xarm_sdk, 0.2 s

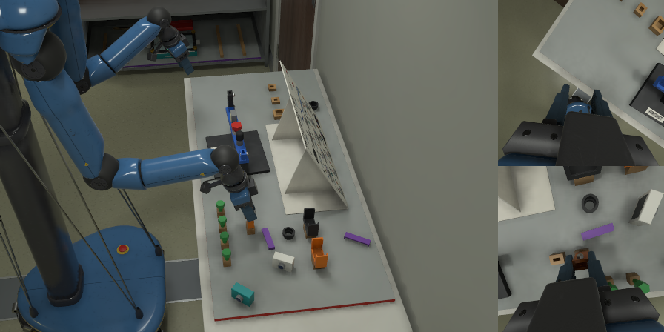R 535 -249 92, 30 1 -95, 1 -100 0, 25. L 388 362 179, 31 15 -94, 44 -90 0, 41. Base. Camera 387 -1350 1348, 9 71 -70, 99 -12 0
right.set_servo_cartesian([534.5, -248.7, 92.4, -179.8, -17.4, 0.4])
right.set_gripper_position(230)
left.set_servo_cartesian([387.8, 362.5, 179.5, -179.9, -20.5, 25.8])
left.set_gripper_position(369)
base.move(0.0, 0.0, 0.0)

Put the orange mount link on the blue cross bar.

right.set_servo_cartesian([534.6, -248.7, 97.3, -179.8, -17.4, 0.4])
right.set_gripper_position(129)
base.move(-0.1, 0.1, 0.0)
